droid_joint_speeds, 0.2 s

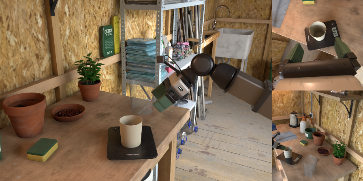R joints -7 113 67 73 17 -67 159, 681 146 186, 66 35 -66, 47 -88 0, 94. Camera 359 894 529, 45 -82 -36, -88 -48 0

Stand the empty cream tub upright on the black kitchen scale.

done
